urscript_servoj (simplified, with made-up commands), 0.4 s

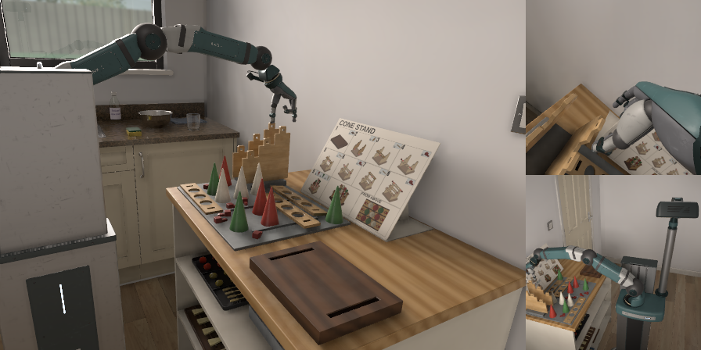R joints 91 54 48 42 1, 57 -764 255, 1 0 -100, -3 -100 0, 51, tips 15 1 125, 16 92 126, 6 44 74. Torso joints 722. Base. Camera -1054 -3 473, 81 -50 -31, -51 -86 4
servoj([1.5953, 0.9360, 0.8327, 0.7273, 0.0131])
rq_move(118)
set_thumb([0.015, 0.001, 0.125])
set_index([0.016, 0.092, 0.126])
set_middle([0.006, 0.044, 0.074])
set_torso([0.722])
set_base([0.000, 0.000, 0.0000])

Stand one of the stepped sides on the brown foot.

servoj([1.5922, 0.9527, 0.8632, 0.6789, 0.0153])
set_base([0.000, 0.000, -0.0005])
